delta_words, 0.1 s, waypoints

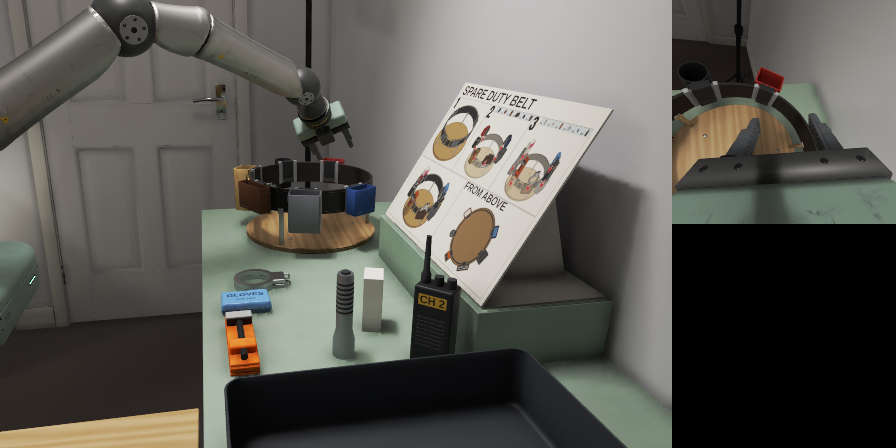R 1 245 1296, 30 67 68, 91 -41 0, 67. Camera 434, 1 32 95, 100 -2 0

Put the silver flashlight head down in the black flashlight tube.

R right 2 up 2 near 33 tipnear 9 ccw 8 tipright 9
